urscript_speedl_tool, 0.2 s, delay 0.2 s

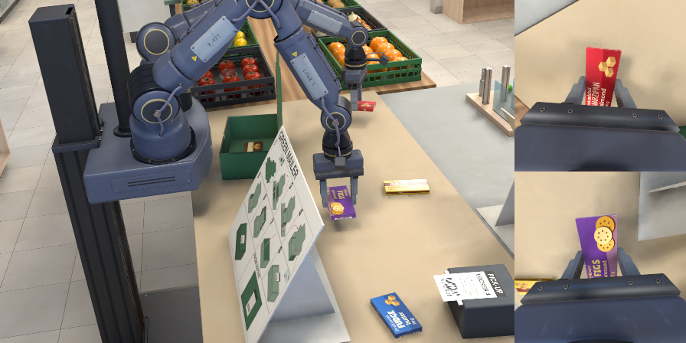R 126 806 1337, 0 100 0, -100 0 -5, 57. L 245 804 1918, 0 100 0, -34 0 -94, 49. Base. Camera 859, -4 47 88, 100 9 0

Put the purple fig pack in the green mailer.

speedl(in_tool([-0.003, 0.001, -0.002, 0.00, 0.00, 0.00]), a=5) # right
rq_move(138) # right
speedl(in_tool([-0.002, -0.003, 0.000, 0.00, 0.00, 0.00]), a=5) # left
rq_move(156) # left
set_base([-0.052, -0.075, 0.28])
